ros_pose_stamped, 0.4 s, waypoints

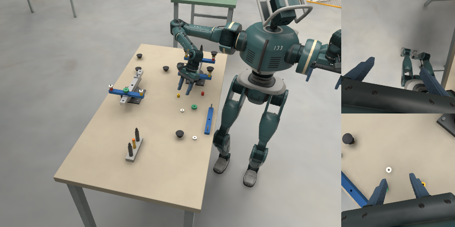R 369 -343 109, 39 -13 -91, -30 -95 1, 54. L 289 300 344, 0 0 -100, 0 -100 0, 110. Base. Camera 1501 198 1065, -65 -36 -67, -49 87 1
right_pose: {position: {x: 0.3685, y: -0.3425, z: 0.1095}, orientation: {x: 0.967, y: -0.147, z: 0.207, w: 0.035}}
right_gripper: {position: 0.0538}
left_pose: {position: {x: 0.2889, y: 0.2998, z: 0.3437}, orientation: {x: -1.000, y: 0.000, z: 0.000, w: 0.000}}
left_gripper: {position: 0.1100}
base: {forward: 0.0000, left: 0.0000, turn_left: 0.000}

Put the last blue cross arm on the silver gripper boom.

right_pose: {position: {x: 0.3833, y: -0.1995, z: 0.0657}, orientation: {x: 0.980, y: 0.077, z: 0.181, w: -0.013}}
left_pose: {position: {x: 0.2891, y: 0.2999, z: 0.3436}, orientation: {x: -1.000, y: 0.000, z: 0.000, w: 0.000}}
